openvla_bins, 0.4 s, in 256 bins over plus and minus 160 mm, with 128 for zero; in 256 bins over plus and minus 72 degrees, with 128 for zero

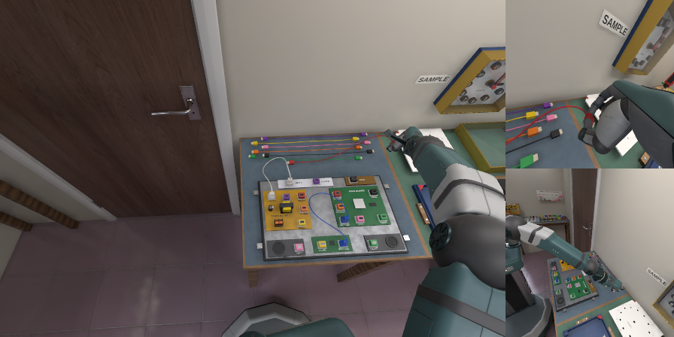R 484 -84 835, -14 21 97, 74 -63 24, 3, tips 18 34 106, 18 59 108, 7 45 62. Base. Head 77 58. Camera 742, 0 -52 -85

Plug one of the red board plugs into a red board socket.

103 120 129 147 116 167 0 129 129 127 129 127 128 128 128 128 128 128 128 128 128
